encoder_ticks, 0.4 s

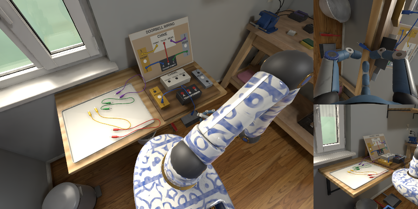R joints 72 44 -18 134 75 70 -156, 265 -236 857, 79 29 -53, 60 -22 77, 22, tips 0 -19 133, 16 9 133, -16 9 132. Torso joints 528. Base. Camera 5 125 1539, 51 -19 -84, -35 -94 0
2867,2549,1846,3577,2904,2847,276,22,0,-19,133,16,9,133,-16,9,132,528,0,0,2048

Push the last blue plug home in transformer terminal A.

2883,2594,1863,3559,2916,2856,215,22,0,-19,133,16,9,133,-16,9,133,528,0,0,2048
